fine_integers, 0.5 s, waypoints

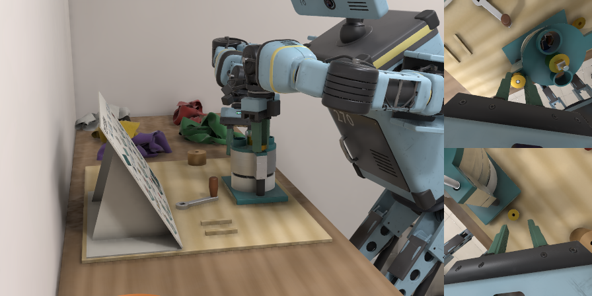R 396 -138 74, 21 27 -94, 78 -63 -1, 41. L 428 95 151, 0 1 -100, -78 -62 0, 27. Base. Camera 1023 1486 536, -33 -91 -25, -94 34 -1
39623,-13801,7427,-26616,-12719,-4668,4138,42768,9537,15132,-28240,13632,26,2689,0,0,0

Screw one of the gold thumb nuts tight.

39631,-13815,7419,-26614,-12718,-4662,4138,42819,9450,15235,-27891,14344,33,3889,11,19,6
